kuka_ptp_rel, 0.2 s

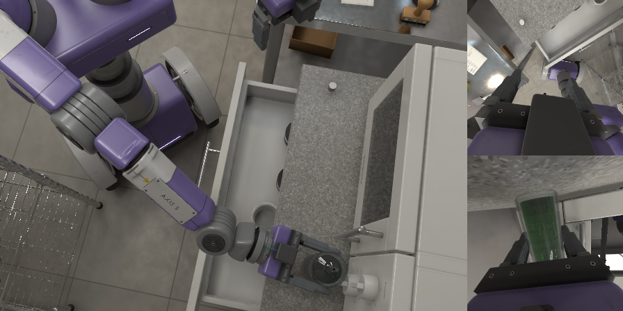R joints -15 102 -24 22 -47 -27 45, 776 131 214, 79 59 -17, -60 80 0, 63. L joints 10 8 0 113 -23 58 3, 377 295 371, 0 0 -100, 0 -100 0, 94. Torso joints 281. Camera 675 -11 1040, -22 14 -97, 56 83 0

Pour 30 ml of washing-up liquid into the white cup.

R: PTP_REL {A1 -0.04, A2 -0.07, A3 0.06, A4 0.13, A5 0.10, A6 0.00, A7 -0.11}
R: GRIP(50.0)
